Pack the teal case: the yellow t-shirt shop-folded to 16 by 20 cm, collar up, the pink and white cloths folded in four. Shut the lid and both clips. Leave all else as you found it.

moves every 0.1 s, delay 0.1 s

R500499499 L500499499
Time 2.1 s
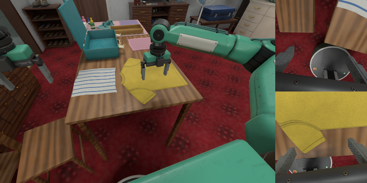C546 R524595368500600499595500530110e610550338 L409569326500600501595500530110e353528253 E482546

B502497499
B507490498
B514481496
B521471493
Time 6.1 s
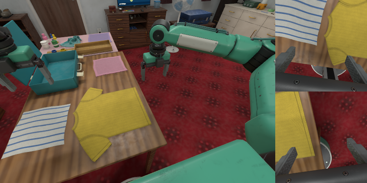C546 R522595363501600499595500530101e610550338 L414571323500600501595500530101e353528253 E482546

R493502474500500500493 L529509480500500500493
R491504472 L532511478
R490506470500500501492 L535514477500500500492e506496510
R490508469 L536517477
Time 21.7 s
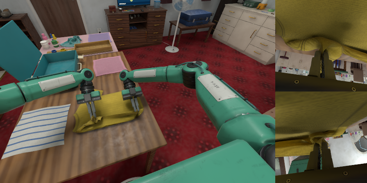C546 R502633341527539412595500530004e563576350 L445631331522567429595500530004e384567295 E482546

R500500502e491497501 L497503506
L498501503
L499500500500500500500
hold
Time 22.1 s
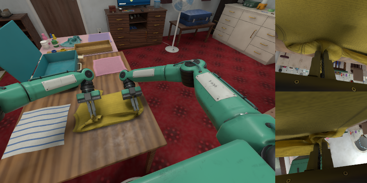C546 R502633342528538412595500530004e561575350 L444632333522566428596500530004e386568296 E482546

hold
R501499501500500500515 L500499500500500500515
R502499503500500500534e494498501 L500499502500500500534
R504499504e495495501 L499499503
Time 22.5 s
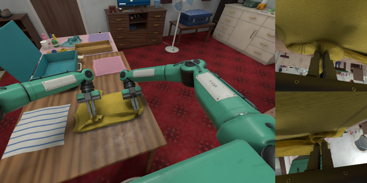C546 R502633343528538412595500530025e561575350 L444632334522566428596500530029e386569297 E482546

R504499505e494495501 L499499503
R504499505e494495501 L499499504
R502499505e492495501 L499499504
R500499506e486494502 L498499506
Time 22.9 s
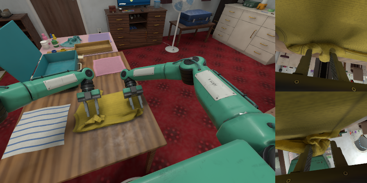C546 R503633346527538412596500530038e560571350 L443632336522566428596500530038e387569297 E482546

R498499507e484493501 L497499507
R497498508503499501500e489494500 L497498508502500501500
R497495509506499502500e493492501 L497496509505500501500
R496493511509500503500 L497494511507500502500
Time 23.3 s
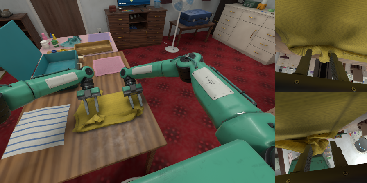C546 R502633349528542414595500530038e556567351 L442632340522568430596500530038e389568298 E482546

R495493512511500503500 L496493513507500502500
R494492514512500504500 L495493515508500503500e505488504
R494493515513500505500 L495493516509500503500
R495492514515500505500 L495492516510500503500
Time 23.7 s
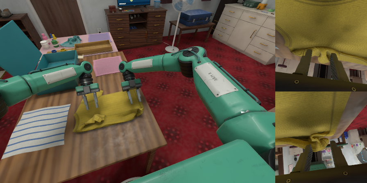C546 R500630356525558422595500530038e557561351 L440629346519577439595500530038e390563299 E482546

R496492513516500505497 L495493515511500503500
R496491512517500506500 L495492515512500504500
R495491512517500506500 L495492516512500504497
R496491513517501506500e509479499 L495492515512500504500
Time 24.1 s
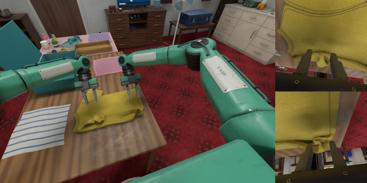C546 R498627362519577439595500531035e563553351 L438626354515587452595500530036e388558299 E482546

R496492513517501506500 L495492514512500504500
R497492511517500505500 L495493513512500503500
R497492509517500505497 L496493512512500503500
R497493508516500505500 L496494510510500503500
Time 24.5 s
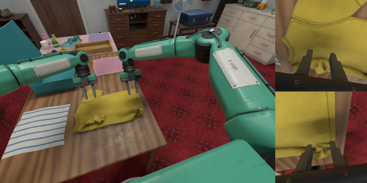C546 R496624367513591461595500530035e569544350 L436623360510594469595500530035e386553297 E482546

R498493507514500505500 L497494509509500503497e499489498
R499494506512500504500 L498495508509500503500e499492499
R499495504511500504500 L498495506508500503500e498494498
R499495503510500503500 L498496504507500502500
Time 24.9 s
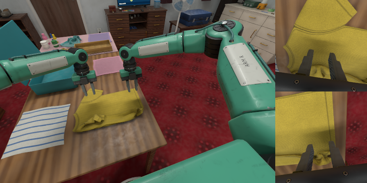C546 R495621370507597479595500530032e574539349 L435621364506598481595500530032e384549296 E482546

R500497501507500502500 L498496502505500501500
R500498500504500502500 L500498501503500501500
L500499500
hold
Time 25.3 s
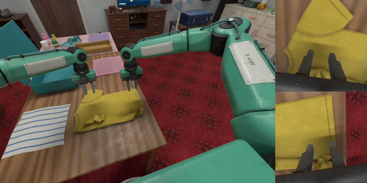C546 R496621371504599486595501530032e576537348 L434621365504599486595500530032e383548295 E482546

hold
L503499491501500500500
L506500482502500500496
L508500475503500501500
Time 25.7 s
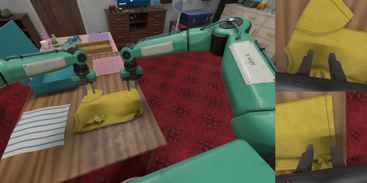C546 R496621371504599485595501530032e576537348 L436621361504599487595500530031e381547293 E482546

L510500471504500501494
L512501467505500501500e486494488
L514503463505500501497e488494489
R500499499 L515504461505500502500e489493489
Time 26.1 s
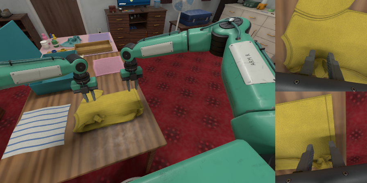C546 R496621371504599485595501530032e576537348 L441622348502600494595500530022e375545288 E482546

L515505461505500502500
L515506462503500501500
L514508463501500500495
L513510466
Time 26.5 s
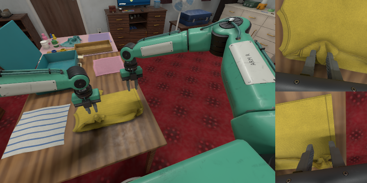C546 R495621371504599485595501530032e576537348 L447625332500600500595500530017e371544285 E482546

L511511470500500500500e499504500
L509510476e502502502
L508507482
L505504489
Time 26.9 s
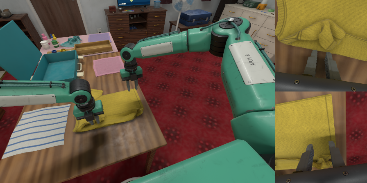C546 R495621371504599485595501530032e576537348 L451629321500600500595500530017e371545285 E482546

hold
hold
hold
L499500499502500500500
L499502499504500501500
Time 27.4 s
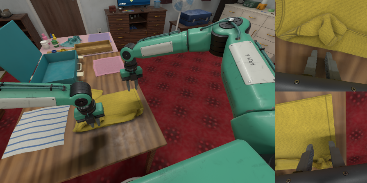C546 R495621371504599485595501530032e576537348 L451630320500600500595500530017e371545284 E482546

L499504499505500502500
L499504499505500502500
L499504499506500502500
L498505500507500502500
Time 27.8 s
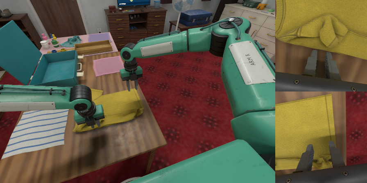C546 R495621371504599485595501530032e576537348 L451632320497600509595500530017e371545284 E482546

L498505500507500502500
L498505500507500502500
L499505501508500503500
L499504502508500503500
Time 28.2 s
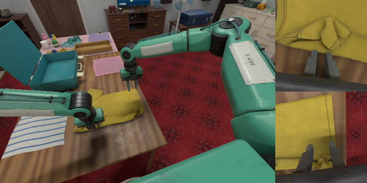C546 R495621371504599485595501530032e576537348 L450635321494598519595500530017e371546285 E482546

L496504508507500502500e503502502
L494504516505500501500e501501501
L492503521e499500500
L491502522499500500500
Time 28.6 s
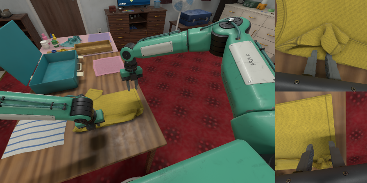C546 R495621371504599485595501530032e576537348 L447637327492596526595500530017e371547285 E482546

L491502522495500498497
L493501521493500497500
L492500521492500497500
L493500520492500498500
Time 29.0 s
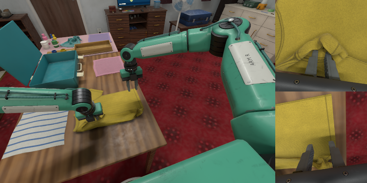C546 R495621371504599485595501530032e576538348 L444638336495598519595499530014e372548286 E482546

L492500521492500498500
L493500522492500497500e507505507
L492500522492500497503e508506508
L492499521493500498500e511506510
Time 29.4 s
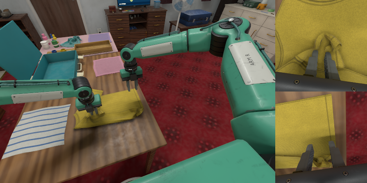C546 R495621371504599485595501530032e576537348 L441638345499600506595499530014e374550288 E482546

Re496499500 L492499521493500498500
L493499521493500498500
L493498520493500498500
L492499518494500498500
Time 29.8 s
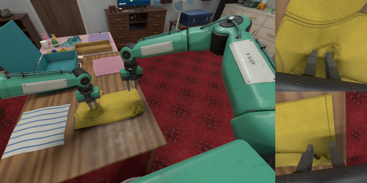C546 R495621371504599485595501530032e576536348 L438638355502600495595500530017e379552292 E482546

L493497518495500498503
L493493518497500499504
L493490517498500500500
L493489516498500500503
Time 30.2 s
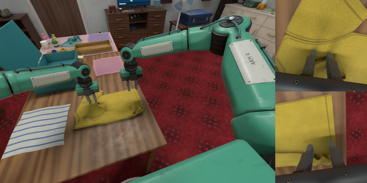C546 R496621371504599485595501530032e576536348 L434636363504599488595500530021e383554295 E482546

L494489514498500499500
L495490512
L495490510498500500500
L496489509498500500504e512496507
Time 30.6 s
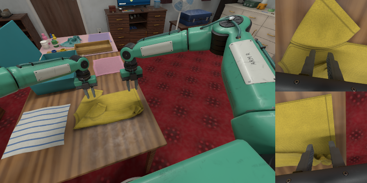C546 R495621371504599485595501530032e576536348 L432632369505599485595500530024e387555298 E482546

L496489508
L497489507499500499500
L498490505
L498492504499500500500
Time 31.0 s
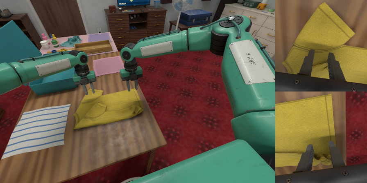C546 R495621371504599485595501530032e576536348 L430627373506598482595499530028e390553300 E482546

L498495502
hold
hold
L501499494501500500504
